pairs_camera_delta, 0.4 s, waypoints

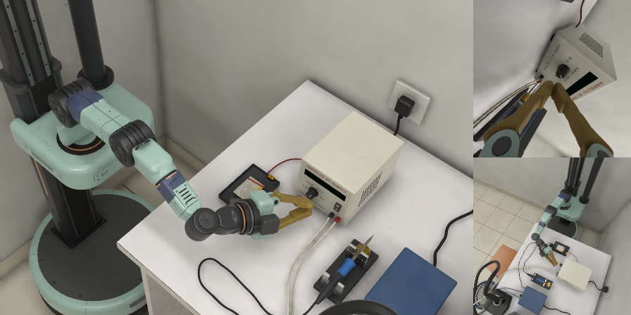R 136 99 1194, 89 -10 45, 12 -89 -45, 0. Camera 1050, 4 -62 -78

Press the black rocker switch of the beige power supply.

position x=+30 y=+20 z=-14 rotation rx=-13.7 ry=+1.3 rz=+10.5
